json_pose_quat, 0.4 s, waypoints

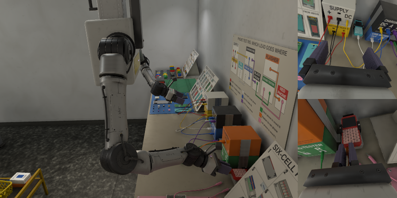R 467 -269 57, 90 -1 -43, -1 -100 0, 11. L 325 277 167, 90 -1 -43, -1 -100 0, 94. Base. Camera 218 -995 681, -8 93 -37, 100 6 -6
{"right": {"position": [0.467, -0.269, 0.057], "rotation": [0.004, 0.846, -0.003, 0.533], "gripper": 0.011}, "left": {"position": [0.325, 0.277, 0.167], "rotation": [0.003, 0.846, -0.004, 0.532], "gripper": 0.094}, "base": [0.000, 0.000, 0.000]}

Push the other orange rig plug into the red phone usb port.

{"right": {"position": [0.469, -0.268, 0.058], "gripper": 0.022}}
